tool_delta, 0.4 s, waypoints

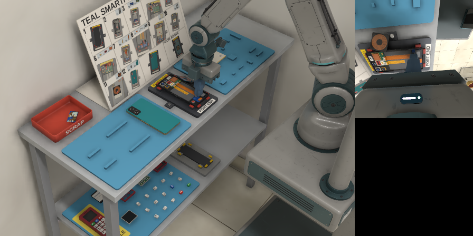R 106 1096 1277, -1 100 -1, 78 0 -62, 0. Base. Camera 1134, 3 69 72, 100 -4 0

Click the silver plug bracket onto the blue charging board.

R501499502500500500501 B500500500
